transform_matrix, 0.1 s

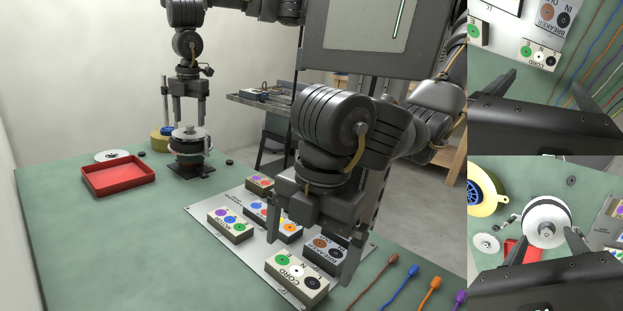R 449 -343 1020, 0 -1 -100, -29 96 -1, 71. L 641 154 959, 0 0 -100, 0 100 0, 110. Base. Camera 956 278 1253, -69 -60 -40, -67 74 3
right matrix: -0.958 -0.288 0.000 0.449 -0.288 0.957 -0.006 -0.343 0.002 -0.006 -1.000 1.020; gripper: 0.071
left matrix: -1.000 0.000 0.000 0.641 0.000 1.000 -0.001 0.154 0.000 -0.001 -1.000 0.959; gripper: 0.110
base: 0.000 0.000 0.000

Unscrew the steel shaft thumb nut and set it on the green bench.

right matrix: -0.968 -0.250 0.007 0.450 -0.250 0.968 0.000 -0.338 -0.007 -0.002 -1.000 1.007
left matrix: -1.000 0.000 0.000 0.640 0.000 1.000 0.000 0.153 0.000 0.000 -1.000 0.959
